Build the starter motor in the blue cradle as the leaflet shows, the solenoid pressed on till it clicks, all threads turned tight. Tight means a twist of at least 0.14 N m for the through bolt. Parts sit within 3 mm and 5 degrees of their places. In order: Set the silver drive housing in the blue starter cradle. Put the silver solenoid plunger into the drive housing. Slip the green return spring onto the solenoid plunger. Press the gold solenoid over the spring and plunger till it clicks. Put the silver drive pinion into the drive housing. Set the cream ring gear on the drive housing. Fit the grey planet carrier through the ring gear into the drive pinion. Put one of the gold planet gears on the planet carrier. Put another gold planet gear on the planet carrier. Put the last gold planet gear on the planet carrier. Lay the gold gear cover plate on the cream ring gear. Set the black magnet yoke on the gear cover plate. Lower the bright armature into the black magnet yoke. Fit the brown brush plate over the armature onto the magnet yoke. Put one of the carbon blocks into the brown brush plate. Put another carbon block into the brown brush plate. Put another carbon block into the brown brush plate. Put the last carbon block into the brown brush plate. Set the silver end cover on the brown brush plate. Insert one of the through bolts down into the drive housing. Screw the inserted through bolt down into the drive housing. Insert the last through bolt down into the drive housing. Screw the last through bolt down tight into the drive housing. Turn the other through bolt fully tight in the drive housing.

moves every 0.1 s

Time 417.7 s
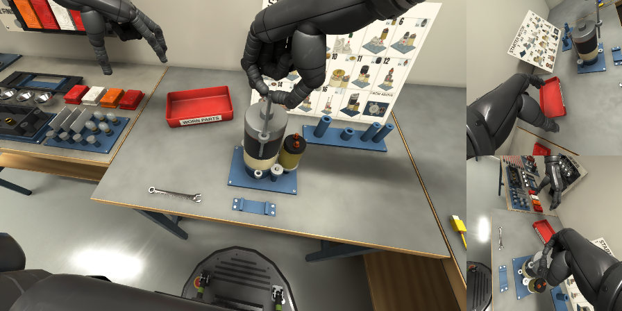C557 R510547302491599494433498574001t518534607i519556608m507544568r490541561l479540555e606523276 L448554342501600500409501458094t515508624i524399625m506398625r490459566l479461559e378546288

R501530498500500499500
R501530499t501504498m500500501l500500501
R501525499
R501519498
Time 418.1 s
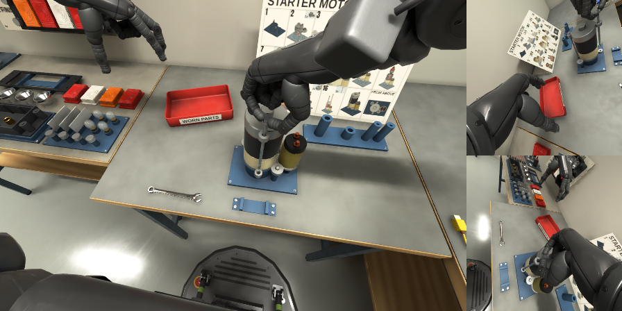C557 R510559302492599494433499574001t518534607i519556608m507543568r490541561l478540555e607528276 L448553341501600500409501458094t515508624i524399625m506398625r490459566l479461559e378546288

R501510498
hold
hold
hold
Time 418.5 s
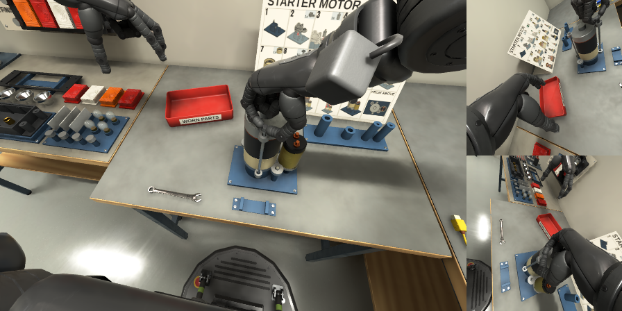C557 R510562301491599494433499574001t518534607i519556608m507543569r490541561l478540555e608530277 L448553341501600500409501458094t515508624i524399625m506398625r490459566l479461559e378546288

hold
R500500499
R500502499
R501503499
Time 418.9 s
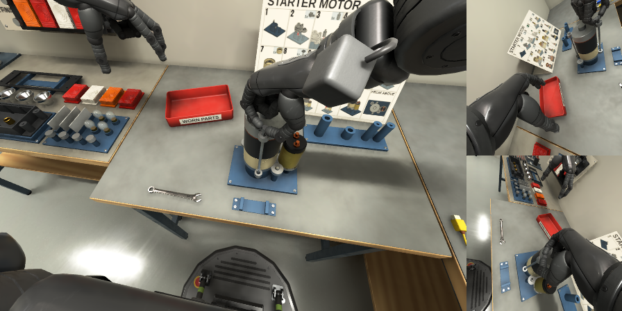C557 R510562302492599494433499574001t518534607i519556608m507543569r490541561l478540555e608530277 L448553341501600500409501458094t515508624i524399625m506398625r490459566l479461559e378546288

R501503500
hold
R501500499
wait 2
R501501499
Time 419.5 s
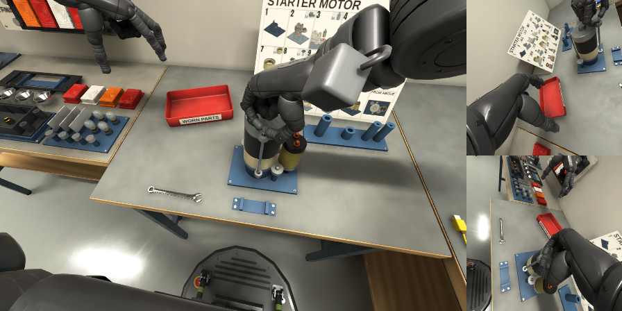C557 R510563302492599494433499574001t518534607i519556608m507543569r490541561l478540555e608531277 L448553341501600500409501458094t515508624i524399625m506398625r490459566l479461559e378546288

R501502499
hold
hold
hold
